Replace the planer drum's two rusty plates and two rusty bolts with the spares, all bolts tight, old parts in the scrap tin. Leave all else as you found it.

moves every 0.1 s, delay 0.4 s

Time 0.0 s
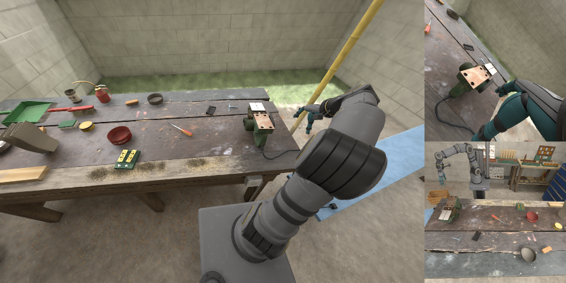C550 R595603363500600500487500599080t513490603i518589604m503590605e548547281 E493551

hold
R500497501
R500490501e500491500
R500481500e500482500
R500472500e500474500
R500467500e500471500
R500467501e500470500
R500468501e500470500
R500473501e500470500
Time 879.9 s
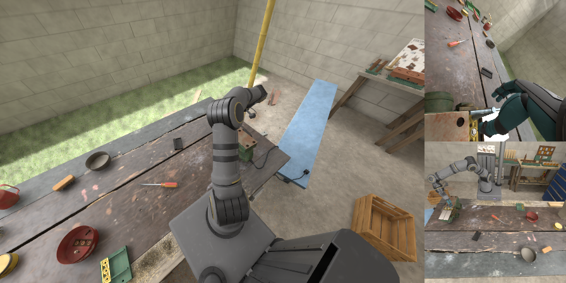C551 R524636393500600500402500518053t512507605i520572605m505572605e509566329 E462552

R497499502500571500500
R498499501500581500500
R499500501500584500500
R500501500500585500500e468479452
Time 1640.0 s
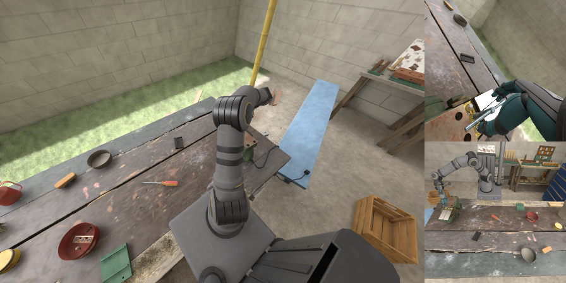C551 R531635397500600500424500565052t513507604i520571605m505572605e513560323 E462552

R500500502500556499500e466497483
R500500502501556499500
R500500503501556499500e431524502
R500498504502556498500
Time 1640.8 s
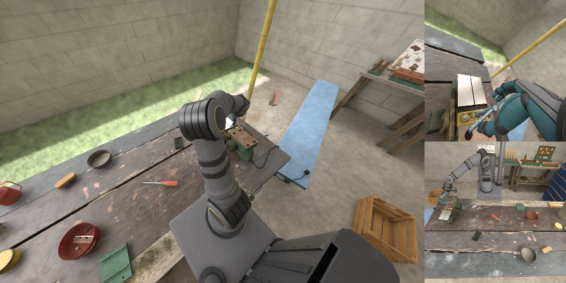C551 R531636397498600498531502595052t513507604i520571605m505572605e495554310 E462552

R501499502500556498500
R501500501500557498500
R502501500500557499500
R502501500500557499500e520536535
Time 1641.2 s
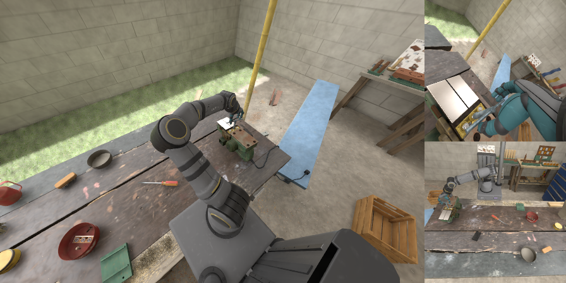C551 R531635398499600499578502562052t513507604i520571605m505572605e472571315 E462552

R503501499500556499500
R502501499500556499500
R502501498500554500500
R502500499499540500500
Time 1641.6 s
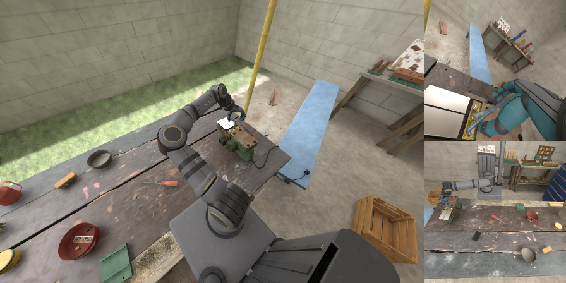C551 R531634398499600500600501509052t513507604i520571605m505572605e468588323 E462552

R501499499499524500500
hold
hold
hold
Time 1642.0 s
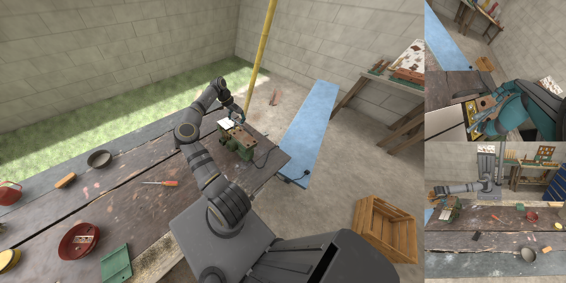C551 R532635398500600500588500453052t513507604i520571605m505572605e477596334 E462552

hold
R500499501501475501500e475497485
R499498501501450501500
R497494501500429500500
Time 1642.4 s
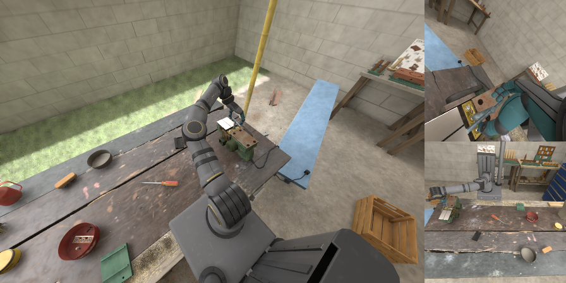C551 R532635398501600499581499441052t513507604i520571605m505572605e483597338 E462552

R497491499500419499500e452464447
R498489498500416498500e471447446
R498489497500414498500e496428448
R499490496501414498500e531409451
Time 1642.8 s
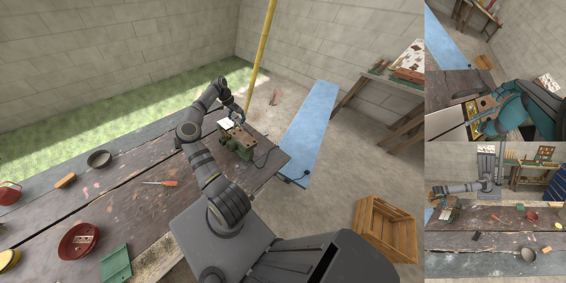C551 R532635399499600500593501464052t513507604i520571605m505572605e478596335 E462552

R500492496501414499500e570401457
R500496495501415499500
R500496497501415499500
R499493498503414499500
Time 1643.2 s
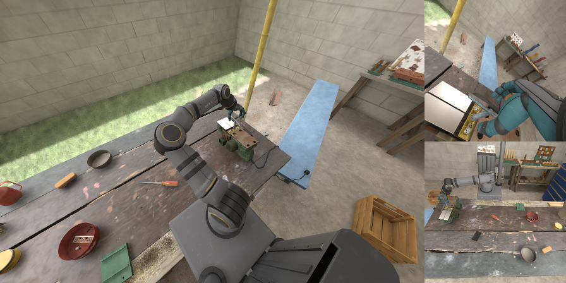C551 R531631399498600499587502548052t513507604i520571605m505572605e468582320 E462552

R499489500504414500500e565492514
R500489501505413501500e545512532
R501493501503413502500e535527547
R502497500502413503500e534538554
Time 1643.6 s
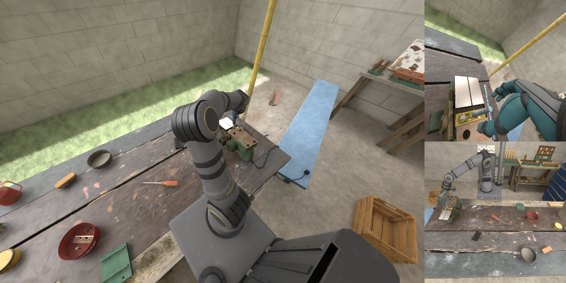C551 R530632397499600495518505598052t513507604i520571605m505572605e491555310 E462552

R503500498500417503500
R503505497500438503500
R502510497
R501515498
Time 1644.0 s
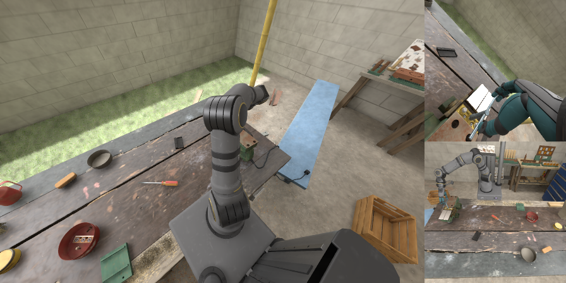C551 R530629397503600499434503575052t513507604i520571605m505572605e508555316 E462552

R500517499499498501500
R499514500499523500500
R498508501500548500500
R497503501500569500500e473462460
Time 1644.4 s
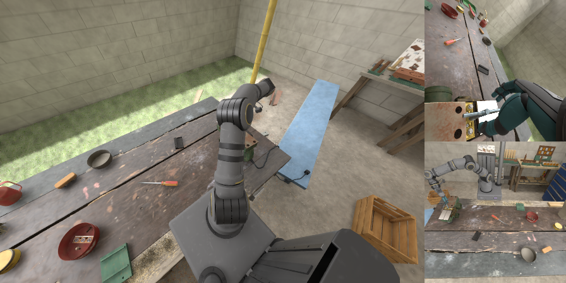C551 R531631396501600500403501522052t513507604i520571605m505572605e516565329 E462552

R498500500500580500500
R499500500500584500500
R500500500500586500500e465475455
R500501501501584500500
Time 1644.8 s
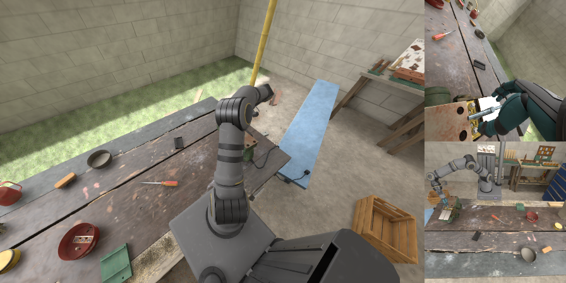C551 R531635397501600500411501545052t513507604i520571605m505572605e515564328 E462552

R500501502501582500500e430512486
R500499504502580499500
R500495506503580498500
R499491506503582496500
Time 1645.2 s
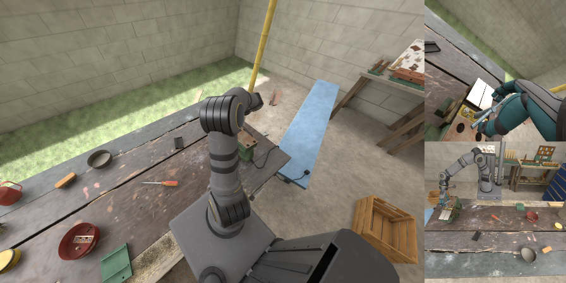C551 R530635397500600497476503597052t513507604i520571605m505572605e506554314 E462552

R499491506503584495500
R500494504501585496500
R501498502500586496500e502576548
R502501500499587497500
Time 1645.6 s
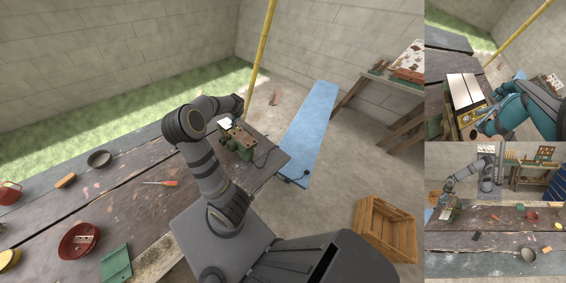C551 R531637397497600497556504582052t513507604i520571605m505572605e483561313 E462552

R503502498498587497500
R503502497498570497500
hold
R501499498499504499500
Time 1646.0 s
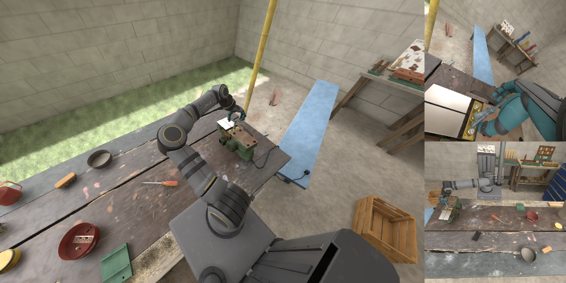C551 R531634399497600501599502510052t513507604i520571605m505572605e468587323 E462552

R498498499499467500500e470495479
R497495500499439501500
R497492499499423500500e450472450
R497489498500417499500e464454446
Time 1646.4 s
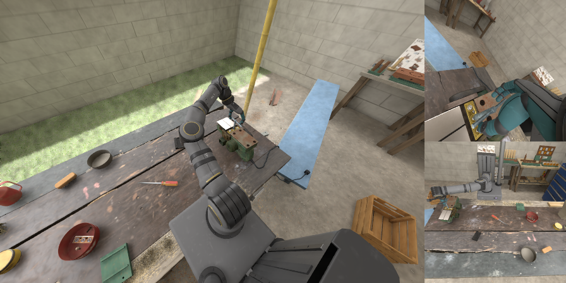C551 R532635398500600500583500445052t513507604i520571605m505572605e481597336 E462552

R498489497500414498500e486435447
R498489497501414498500e518415450
R499491496500414498500e556402456
R500495496500415499500e591404463
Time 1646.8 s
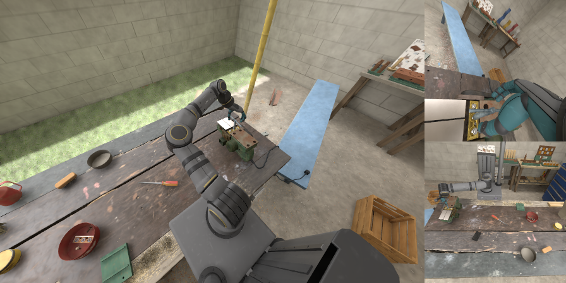C551 R531634399498600500600502499052t513507604i520571605m505572605e472593329 E462552

R500497496501415499500e606424474
R499495498503414500500e597454490
R499491500504413500500
R500490501505413501500
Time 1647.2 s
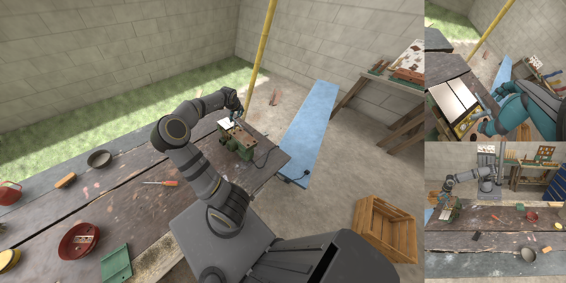C551 R531631398498600498563503577052t513507604i520571605m505572605e472571314 E462552

R501492501504413502500
R502496500502413503500
R503498499501414503500
R503503497500431503500
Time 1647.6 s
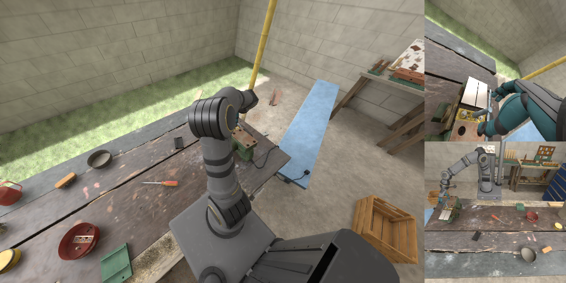C551 R530631397501600496480504598052t513507604i520571605m505572605e500552310 E462552

R503508497499456502500
R502513497e508520518
R501517499499492501500
R500515500
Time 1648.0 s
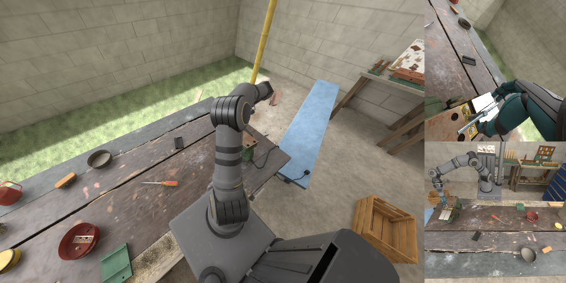C551 R530629397502600500411502546052t513507604i520571605m505572605e512560323 E462552

hold
hold
hold
hold
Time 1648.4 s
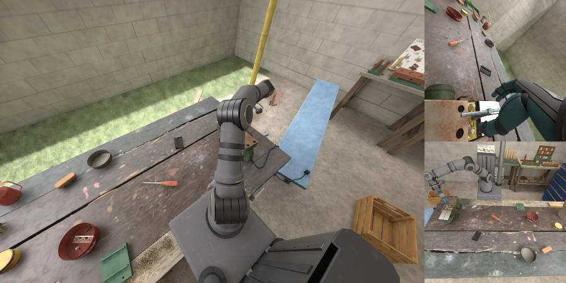C551 R531633396500600500402500520052t513507604i520571605m505572605e516567330 E462552

R499500500500525500500
R498500501500550500500
R498499501501571499500
R498499501501580500500e468460451
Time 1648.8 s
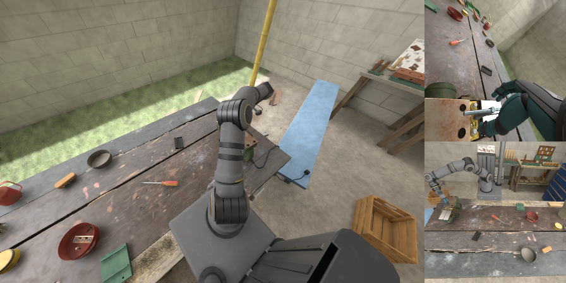C551 R531635397500600500402500520052t513507604i520571605m505572605e516568331 E462552

R498500500500584500500
R499500500500585500500
R500501500500585500500e451490468
R501501502501584499500
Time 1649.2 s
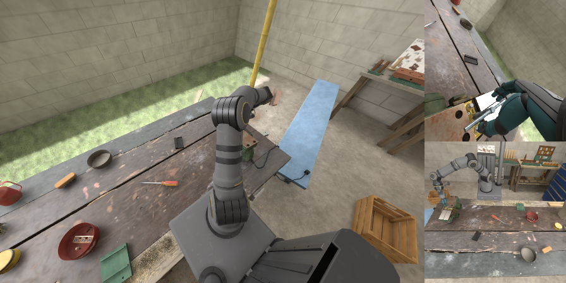C551 R531635397501600500422501562052t513507604i520571605m505572605e512562325 E462552

R501499504502583498500
R500495506503582497500
R499491507503582496500
R499491506503584496500
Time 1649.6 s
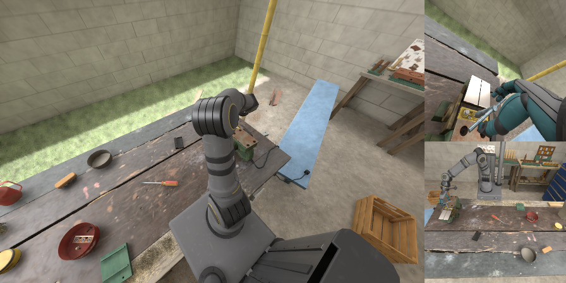C551 R530636397499600497498503600052t513507604i520571605m505572605e502553312 E462552

R500495504501585496500e473591539
R501499501500586496500e506573548
R502501500499587497500
R503502498498586497500
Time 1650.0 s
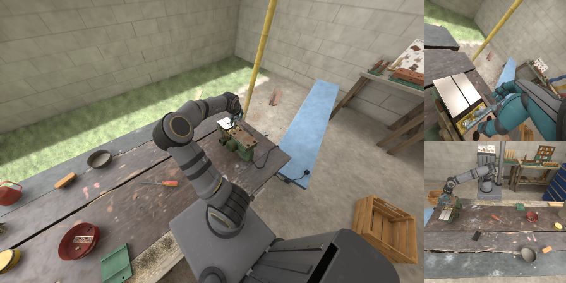C551 R531636398497600498574504567052t513507604i520571605m505572605e474569315 E462552

R503501497498567498500
hold
R500499498499500499500e499502500
R499498499499463500500e467496477
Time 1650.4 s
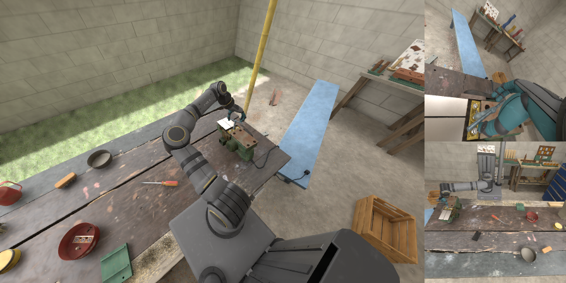C551 R531635399498600501599502485052t513507604i520571605m505572605e470593327 E462552

R497495500499436500500
R497492499499422500500
R497489498500416499500e465452447
R498489498500414498500
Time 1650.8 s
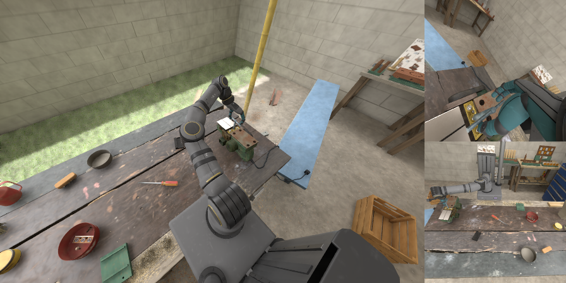C551 R532635398500600501586500448052t513507604i520571605m505572605e481597337 E462552

R499490497500414498500
R500492496500414498500
R500495495500414499500
R499497496501414499500e605426475
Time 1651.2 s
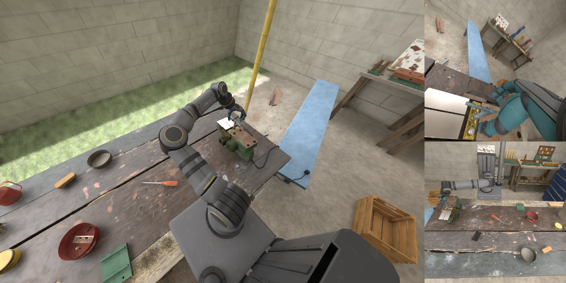C551 R531633399497600500597502523052t513507604i520571605m505572605e468590324 E462552

R499494498503414500500e594457491
R499491500505414500500e571486510
R500490501505413501500e551508529
R501493501504413502500e540523543
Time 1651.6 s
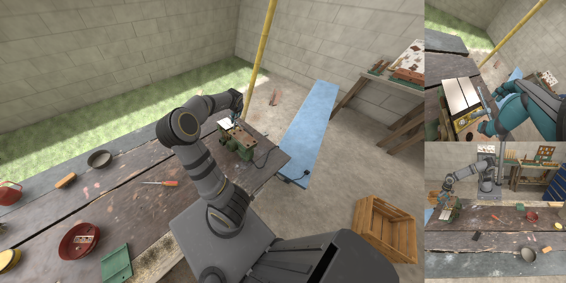C551 R531632397498600496543504590052t513507604i520571605m505572605e479563312 E462552

R502496500502413502500e536535552
R503499499501415503500e536543553
R503504497499434503500
R502509497499458503500
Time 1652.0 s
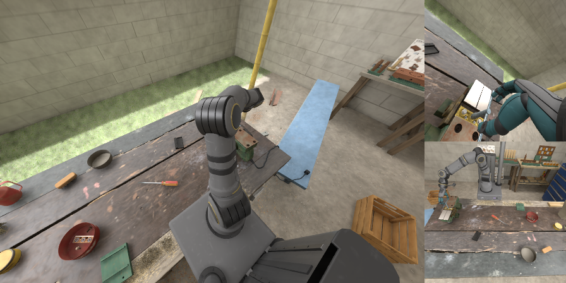C551 R530630397502600498457503590052t513507604i520571605m505572605e503553313 E462552

R501514497
R500517498500494501500
R499514500500518500500
R499509501500544500500
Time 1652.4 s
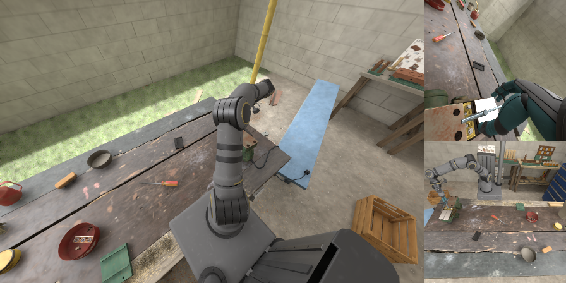C551 R531630397501600500405501530052t513507604i520571605m505572605e513564327 E462552

R498504502500566500500e473465463
R498501501500578500500
R498500501500583500500
R499500500500585500500
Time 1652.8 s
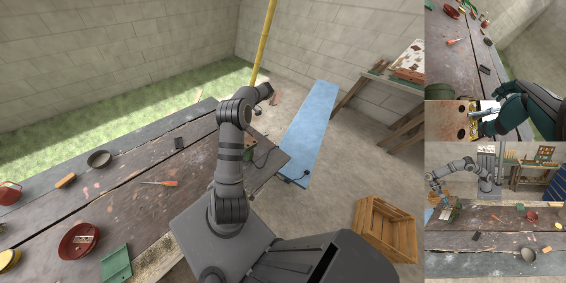C551 R531635396500600500404500528052t513507604i520571605m505572605e515567330 E462552

R500501500500585500500e454487465
R500501501500584500500
R501499503502583499500
R500495505503582498500
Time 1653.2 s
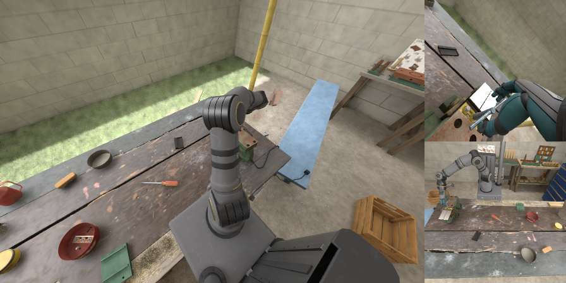C551 R530635397501600499451501587052t513507604i520571605m505572605e507557319 E462552

R500492506503583496500
R499492506503584496500
R500495504501585496500e466596538
R501498502500587496500e501578547
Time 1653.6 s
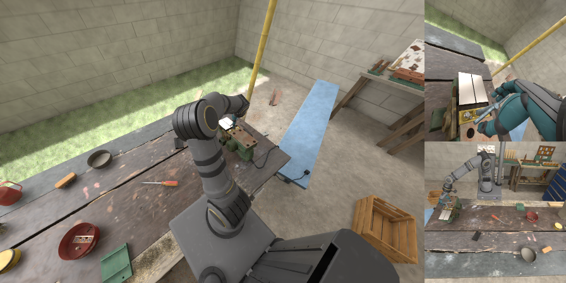C551 R531637397498600496536505593052t513507604i520571605m505572605e491556312 E462552

R502501500499587497500
R503502499498587497500
R503502497498571497500
R503501497498547498500
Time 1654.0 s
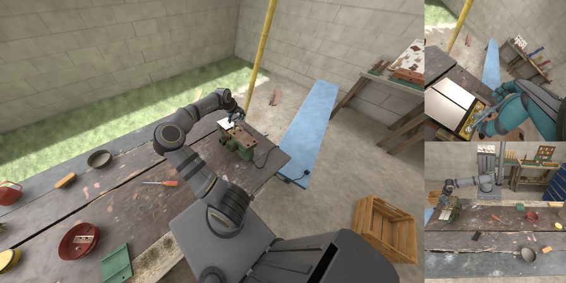C551 R531635398497600500594503534052t513507604i520571605m505572605e467583319 E462552

hold
R500499498499510500500
hold
hold
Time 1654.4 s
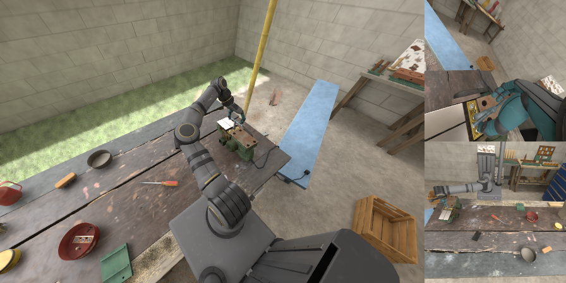C551 R532635398500600501588501452052t513507604i520571605m505572605e477597334 E462552

hold
R500500500500496500500
R499499501500475500500e474500484
R498498501500451500500
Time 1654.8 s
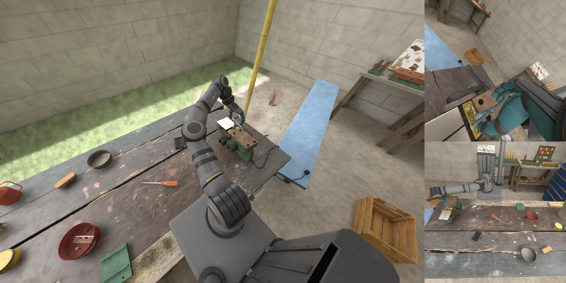C551 R532635398500600500580500441052t513507604i520571605m505572605e483598338 E462552

R497494501500430500500
R497491500500420500500e452467448
R498489498500416499500e469449447
R499489497500414498500e493430449
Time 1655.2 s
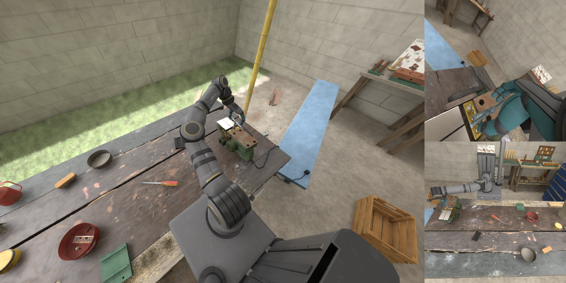C551 R532635398500600500586500450052t513507604i520571605m505572605e481597337 E462552

R499490496501414498500
R500492496501414498500
R500496496501415499500
R499496497501415499500e604432479
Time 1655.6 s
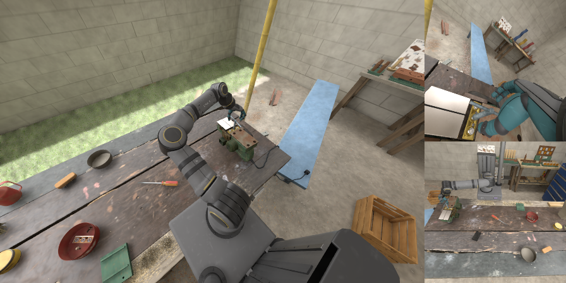C551 R531633399497600500596503528052t513507604i520571605m505572605e468589324 E462552

R499494498503414499500e589463496
R499490500504414500500
R500491500504413501500
R501494500503413502500
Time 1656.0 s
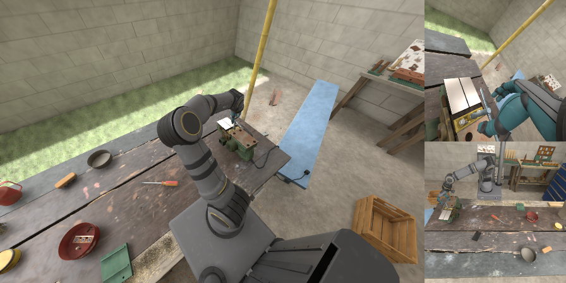C551 R531632397498600497539504592052t513507604i520571605m505572605e481562312 E462552

R502497499502413503500
R503500498500417503500
R503505498499438503500
R503510497
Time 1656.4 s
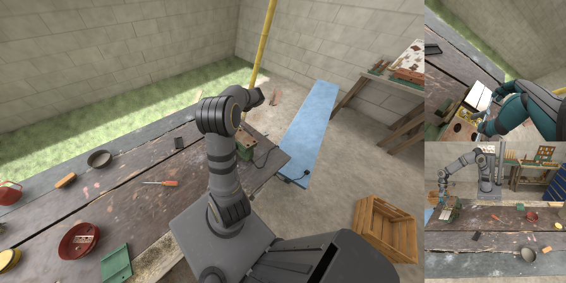C551 R530630397502600498453503588052t513507604i520571605m505572605e503554313 E462552

R502515498e506517515
R501517499500498501500
R499514500500523500500
R498508501500549500500
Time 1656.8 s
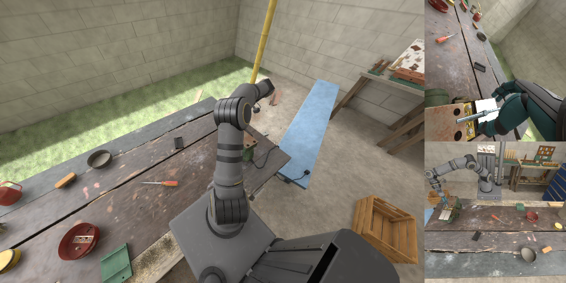C551 R531630397501600500404501528052t513507604i520571605m505572605e514564328 E462552

R497503501500570500500
R498500500500580500500e468461452
R499500500500584500500
R499500500500585500500
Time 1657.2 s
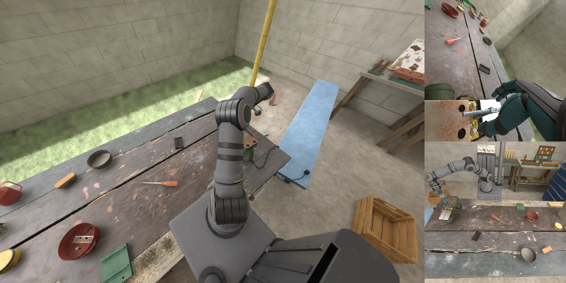C551 R531635397500600500405500530052t513507604i520571605m505572605e515568331 E462552

R500501501500585500500e450492468
R500501502501584499500
R501499504502583498500
R500495506503582497500
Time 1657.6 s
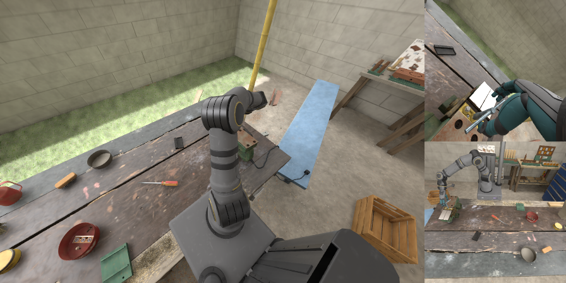C551 R530635397501600498455502590052t513507604i520571605m505572605e506557319 E462552

R500491506503582496500
R499492505503584496500e440602531
R500495503501585496500e475590539
R501499502500587496500e507572546
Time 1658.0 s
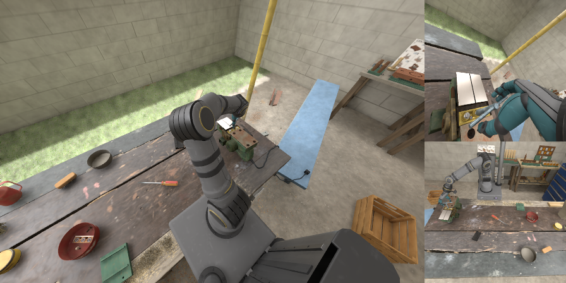C551 R531637397498600496540505591052t513507604i520571605m505572605e489558312 E462552

R502501500499587497500
R503502498499586497500
R503502497498567498500
R503501497498541498500
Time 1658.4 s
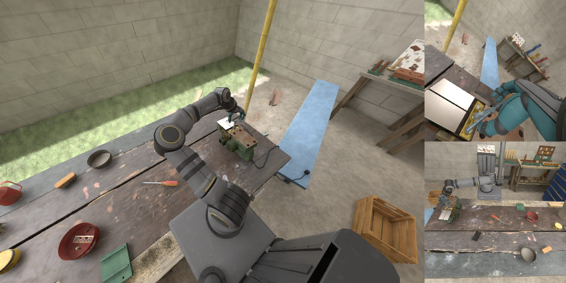C551 R531635399497600500596503529052t513507604i520571605m505572605e467585320 E462552

R501499498498500499500e500503500
R499498499499463500500e468497479
R497495500500436500500
R497491499500422500500
